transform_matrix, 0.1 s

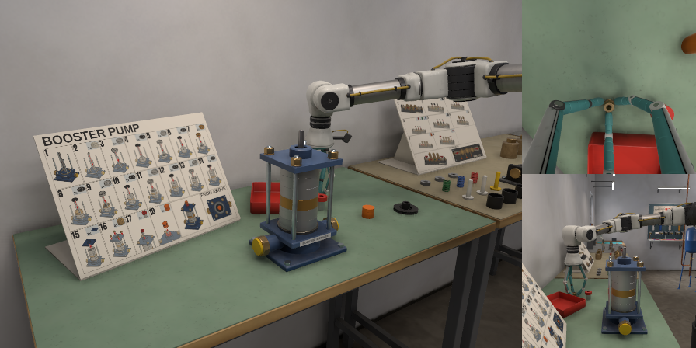R 691 -55 13, 0 0 -100, -42 91 0, 24, tips 0 -18 199, 16 9 199, -17 9 199. Camera -149 811 458, 75 -58 -31, -61 -79 1
matrix: -0.907 -0.420 0.000 0.691 -0.420 0.907 -0.003 -0.055 0.001 -0.003 -1.000 0.013; gripper: 0.024; thumb: 0.000 -0.018 0.199; index: 0.016 0.009 0.199; middle: -0.017 0.009 0.199

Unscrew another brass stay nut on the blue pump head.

matrix: -0.907 -0.420 0.000 0.692 -0.420 0.907 -0.003 -0.055 0.001 -0.003 -1.000 0.015; gripper: 0.028; thumb: 0.000 -0.021 0.199; index: 0.018 0.011 0.200; middle: -0.018 0.010 0.199
